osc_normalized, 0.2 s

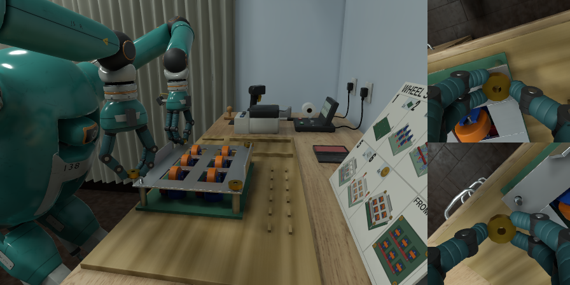R 392 -169 869, 0 0 -100, 65 76 1, 20, tips 0 -18 145, 12 19 146, -12 19 146. L 393 146 849, 2 -2 -100, 34 94 -1, 18, tips 0 18 145, 12 -17 146, -12 -18 146. Base. Camera 680 -649 1083, -22 93 -29, 98 22 -4

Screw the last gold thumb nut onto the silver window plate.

[-0.003, 0.024, 0.000, 0.001, 0.000, 0.551, 0.92, 0.000, 0.013, -0.013, 0.000, -0.013, -0.006, 0.000, -0.014, -0.007, 0.000, 0.000, 0.000, 0.000, 0.000, 0.000, 0.95, 0.000, 0.000, 0.000, 0.000, -0.008, 0.005, 0.000, 0.004, -0.006, 0.000, 0.000, 0.000]
